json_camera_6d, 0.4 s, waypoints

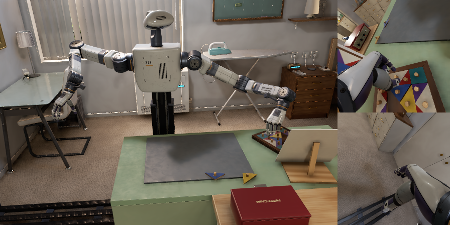R -589 19 1609, 4 91 42, -67 33 -66, 96, tips 15 -12 123, 21 106 124, 4 106 125, -13 107 122, -28 104 102. L 554 111 1525, 4 89 45, 70 -35 62, 12, tips 15 -28 124, 15 -66 125, 7 -44 74, -9 -40 66, -21 -39 59. Base. Camera 1684, -4 -91 -42
{"right": {"position": [-0.589, 0.019, 1.609], "rotation": [0.739, 0.250, -0.626, -0.673, 0.335, -0.660], "gripper": 0.096, "thumb": [0.015, -0.012, 0.123], "index": [0.021, 0.106, 0.124], "middle": [0.004, 0.106, 0.125], "ring": [-0.013, 0.107, 0.122], "little": [-0.028, 0.104, 0.102]}, "left": {"position": [0.554, 0.111, 1.525], "rotation": [-0.713, -0.291, 0.638, 0.700, -0.347, 0.624], "gripper": 0.012, "thumb": [0.015, -0.028, 0.124], "index": [0.015, -0.066, 0.125], "middle": [0.007, -0.044, 0.074], "ring": [-0.009, -0.040, 0.066], "little": [-0.021, -0.039, 0.059]}, "base": [0.000, 0.000, 0.000]}

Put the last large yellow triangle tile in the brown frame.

{"right": {"position": [-0.589, 0.019, 1.609], "rotation": [0.739, 0.250, -0.626, -0.673, 0.335, -0.660], "gripper": 0.096, "thumb": [0.015, -0.012, 0.123], "index": [0.021, 0.106, 0.124], "middle": [0.004, 0.106, 0.125], "ring": [-0.013, 0.107, 0.122], "little": [-0.028, 0.104, 0.102]}, "left": {"position": [0.439, 0.168, 1.412], "rotation": [-0.910, -0.174, 0.376, 0.412, -0.475, 0.778], "gripper": 0.013, "thumb": [0.015, -0.027, 0.124], "index": [0.015, -0.066, 0.125], "middle": [0.007, -0.044, 0.073], "ring": [-0.009, -0.040, 0.066], "little": [-0.021, -0.039, 0.059]}, "base": [0.000, 0.000, 0.000]}
